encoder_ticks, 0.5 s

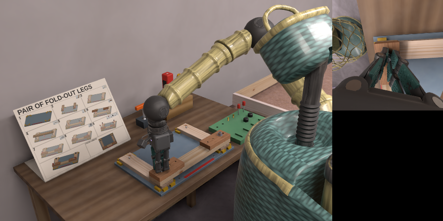R joints 119 13 72 117 112 69 14, 518 146 94, 0 -1 -100, 99 -15 0, 9. Torso joints 503. Camera -418 644 862, 77 -44 -46, -52 -85 -5
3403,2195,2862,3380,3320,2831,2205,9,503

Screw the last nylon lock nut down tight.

3494,2160,2778,3380,3398,2738,2850,0,503
